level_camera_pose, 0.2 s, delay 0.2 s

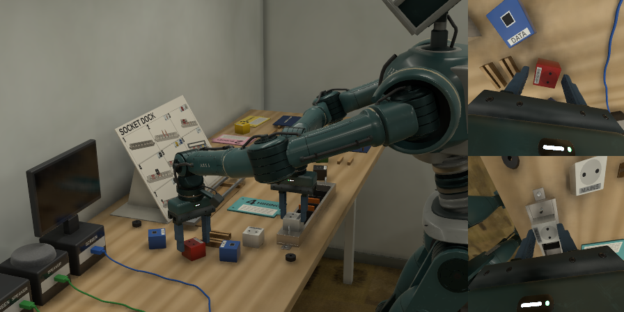R 139 691 1545, 0 100 1, -93 0 38, 43. L -118 717 1455, 0 100 0, -79 0 -61, 66. Base. Camera 757, -1 32 95, 100 2 0
R535673636500600501407500538043 L470679614500600500421500439066 B500500500

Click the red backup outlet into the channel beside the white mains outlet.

R535675636500600501407500538033 L470679614500600500421500439012
